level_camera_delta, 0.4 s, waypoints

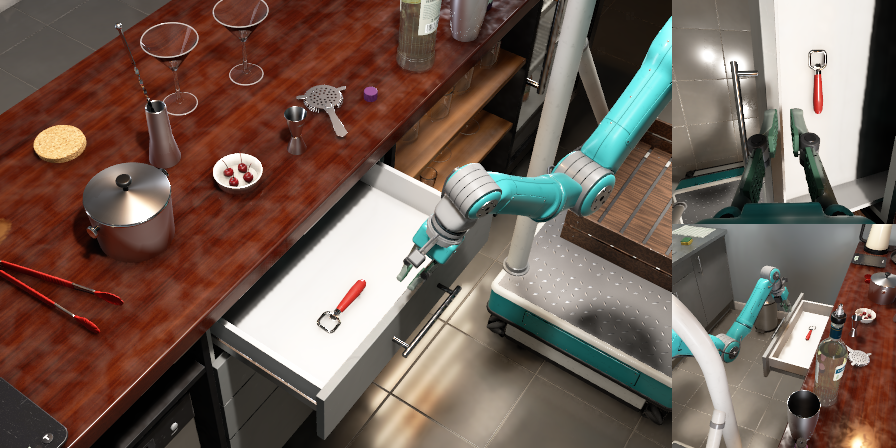R 141 1263 995, -39 92 -5, -77 -29 57, 13. Camera 2187, 0 75 66, 100 0 0

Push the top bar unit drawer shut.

R568536455507501505488
